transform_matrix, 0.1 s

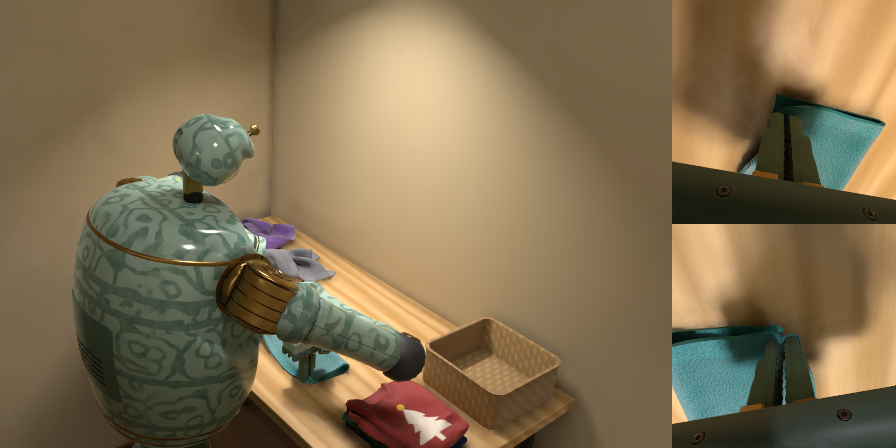R 323 -62 18, 4 1 -100, -100 -1 -4, 5. L 348 172 39, 14 -1 -99, 99 -1 14, 3. Base. Camera -548 -1109 1041, 60 68 -42, 76 -64 6
right matrix: 0.012 -0.999 0.036 0.323 -1.000 -0.011 0.013 -0.062 -0.012 -0.036 -0.999 0.018; gripper: 0.005
left matrix: 0.012 0.990 0.140 0.348 1.000 -0.011 -0.007 0.172 -0.005 0.140 -0.990 0.039; gripper: 0.003
base: 0.000 0.000 0.000

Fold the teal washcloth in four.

right matrix: 0.003 -0.999 0.047 0.324 -1.000 -0.003 0.006 -0.064 -0.006 -0.047 -0.999 0.023; gripper: 0.000
left matrix: 0.012 0.990 0.138 0.349 1.000 -0.013 0.001 0.172 0.003 0.138 -0.990 0.043; gripper: 0.000
